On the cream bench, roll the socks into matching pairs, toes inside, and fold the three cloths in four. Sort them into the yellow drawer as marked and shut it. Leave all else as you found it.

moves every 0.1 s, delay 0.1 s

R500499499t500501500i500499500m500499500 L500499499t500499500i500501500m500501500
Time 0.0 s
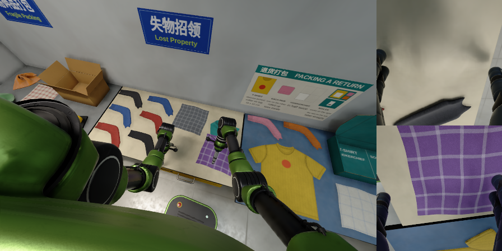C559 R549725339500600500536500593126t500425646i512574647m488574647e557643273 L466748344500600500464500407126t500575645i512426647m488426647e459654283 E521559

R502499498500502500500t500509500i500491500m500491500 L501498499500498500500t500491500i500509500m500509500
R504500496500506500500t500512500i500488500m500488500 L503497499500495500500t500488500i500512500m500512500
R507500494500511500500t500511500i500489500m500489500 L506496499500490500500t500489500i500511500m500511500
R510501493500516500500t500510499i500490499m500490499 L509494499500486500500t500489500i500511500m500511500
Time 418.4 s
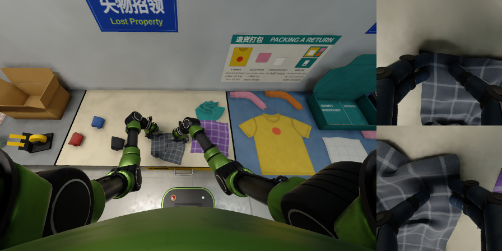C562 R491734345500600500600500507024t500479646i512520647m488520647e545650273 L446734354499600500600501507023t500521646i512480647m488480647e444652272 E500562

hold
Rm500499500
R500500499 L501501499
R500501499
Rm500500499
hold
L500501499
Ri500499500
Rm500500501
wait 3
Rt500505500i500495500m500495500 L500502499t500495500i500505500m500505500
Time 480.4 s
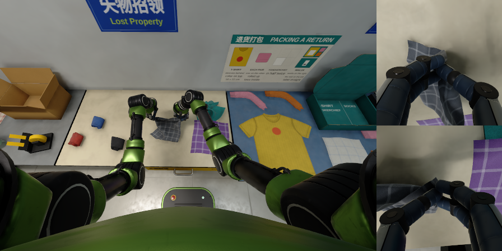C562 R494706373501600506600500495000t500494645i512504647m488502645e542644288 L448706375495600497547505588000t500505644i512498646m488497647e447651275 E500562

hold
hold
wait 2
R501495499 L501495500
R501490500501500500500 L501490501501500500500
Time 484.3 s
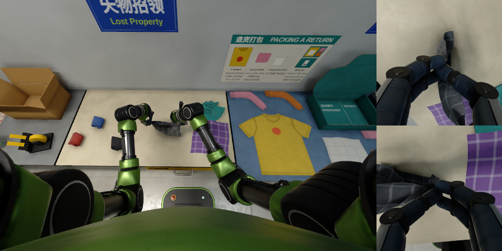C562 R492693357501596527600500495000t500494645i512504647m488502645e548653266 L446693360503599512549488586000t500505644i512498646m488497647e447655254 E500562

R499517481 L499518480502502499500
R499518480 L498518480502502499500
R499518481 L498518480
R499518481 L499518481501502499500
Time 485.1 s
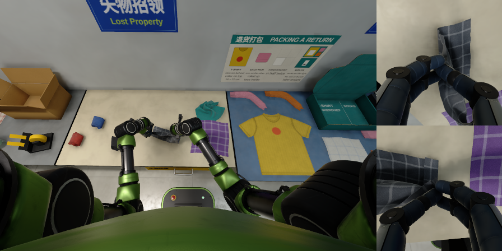C562 R491706345502596527600500495000t500494645i512504647m488502645e553655256 L445706348506599515553484583000t500504644i512498646m488497647e449655241 E500562

R499518481 L498518481501502500500
R499519481 L498518481501502499500
R499518481 L498518481501502499500
R499519481 L499518481501502499500
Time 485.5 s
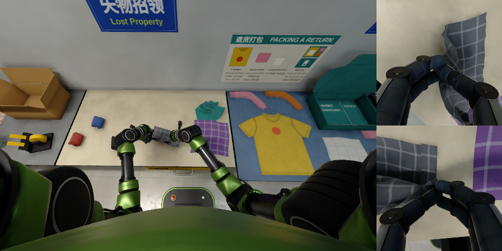C562 R490713339501596527600500495000t500494645i512504647m488502645e555655252 L444713341507598516555483582000t500504644i512498646m488497647e451655235 E500562

R499518481 L499518481501502499500
R499518481 L499518481
R499518481 L498517481502502500500
R498517481 L498517480502502499500
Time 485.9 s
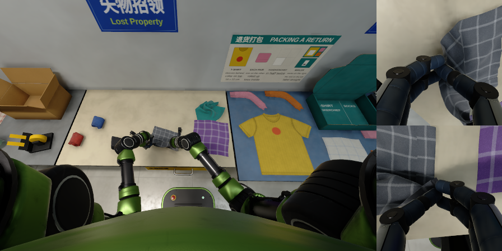C562 R490720333501596527600500495000t500494645i512504647m488502645e557655248 L444719335509598517556481581000t500504644i512498646m488497647e453654230 E500562

R498517480 L498517480502502499500
R498516479 L498516479501503499500
R499516479 L499516479501503499500
R499515479 L499515478501504499500
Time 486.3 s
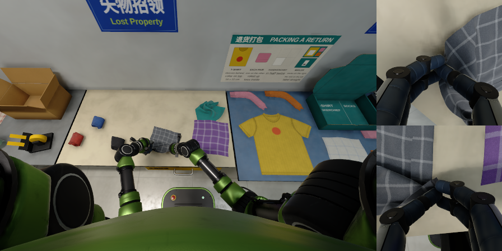C562 R489726326502596528600500495000t500494645i512504647m488502645e560655245 L443725328510598519559479578000t500504644i512498646m488497647e456653226 E500562

R499515479 L498515478502504499500
R498512481 L498512481
R499510485 L499510485501502499500
R500506490 L500506491
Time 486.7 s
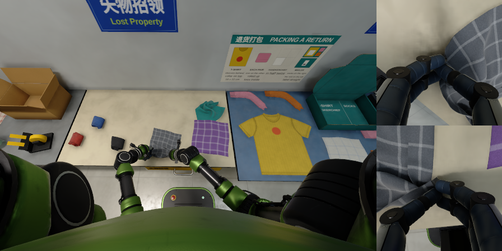C562 R488731319501596528600500495000t500494645i512504647m488502645e562655243 L442731321512597520561477575000t500504644i512498646m488497647e459652224 E500562

R500503495 L500503495500501500500
hold
hold
L500499500
hold
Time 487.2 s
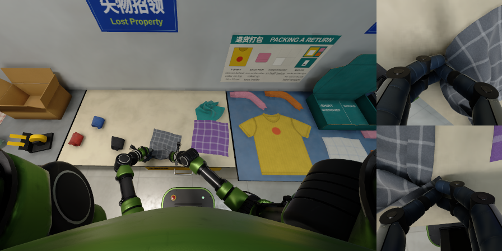C562 R488732318501596527600500495000t500494645i512504647m488502645e563655242 L442732320513597520562476575000t500504644i512498646m488497647e460651223 E500562

hold
hold
L499499500
hold
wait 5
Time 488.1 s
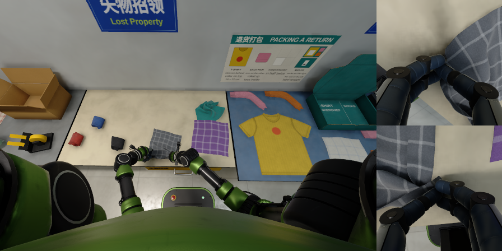C562 R488732318501596527600500495000t500494645i512504647m488502645e563655242 L442732320513597520562476575000t500504644i512498646m488497647e460651223 E500562

R501499499 L500499499498502501500
R502499498t500522486i500483490m500486492 L499499499496503503500t500480488i500517490m500518490
R503499498t500504496i500499497m500501498 L498498499495505504500t500497497i500499497m500501497
R503499497t500488500i500513500m500515501 L498498498495505504500t500514501i500484500m500486500
R503498497t500484501i500516500m500518501 L498498498494505504500t500518502i500483500m500483500
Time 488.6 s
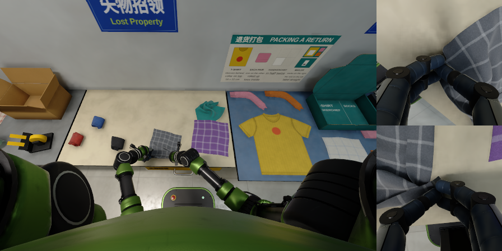C562 R488732317501596528600500495000t500494644i512505646m488503645e563655242 L441731320510598516565481574000t500505644i512498646m488496647e459652224 E500562

R503498497t500482502i500517501m500519502 L499498498494505504500t500519502i500481500m500483500
R503498498t500491501i500509501m500509501 L499497499494505504500t500509501i500490500m500491500
R503498498t500498500i500503500 L498497499495504504500t500502500i500496500m500497500
R503498498t500501500m500499500 L498498499494504503500
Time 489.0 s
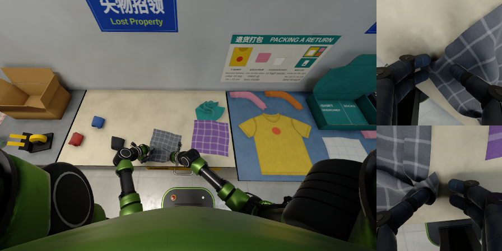C562 R489731317501596528600500495027t500477645i512521646m488521646e564655241 L441731319506599509570489570027t500523645i512479646m488479646e457652226 E500562

R503497497 L498497499495505503500
R503493497 L499493499496507503500m500501500
R503486496 L499486500497509503500
R504478497 L501477500498512502500
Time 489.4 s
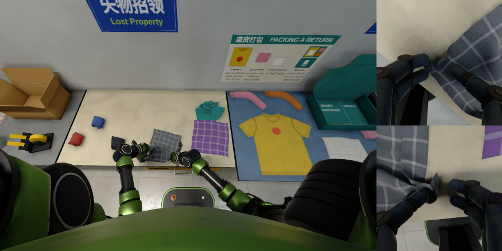C562 R490730316501596528600500495026t500478645i512521646m488521646e565655240 L440730319503600503575496566026t500522645i512479646m488479646e456653228 E500562

R504472501 L503471501498516502500
R504474512498501500500 L507474502499517502500
R504479524496502500500 L510480503499517501500
R503485533494502500500 L513487504499516500500
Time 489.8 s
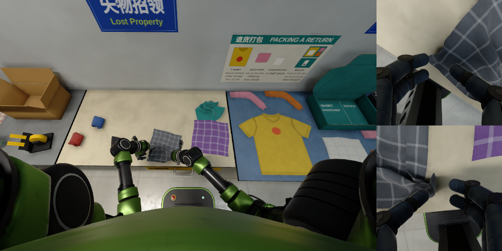C562 R491722317501596527600500495025t500478645i512521646m488521646e566655238 L440721320500600500585500553026t500522645i512479646m488479646e454654230 E500562

R502489537494502500500 L515490505499515500500
R500492537494502500500 L517493504500515500500
R497494537494502500500 L518494502500515499500
R492496535494502501500 L519496500500515499500
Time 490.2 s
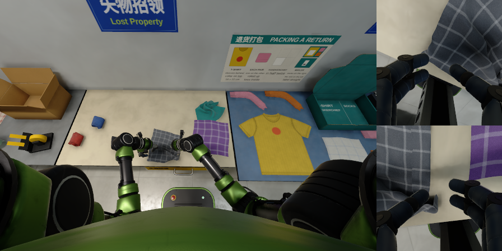C562 R492718329501598520600500492025t500478645i512521646m488521646e559655246 L446717321499600500594501535026t500522645i512479646m488480646e452654232 E500562

R487498534494502501500 L520497500500515499500
R482501533494502501500 L520499499500515500500
R480502532493502500500 L520500498500515500500
R478503531493502501500 L520502497500515500500
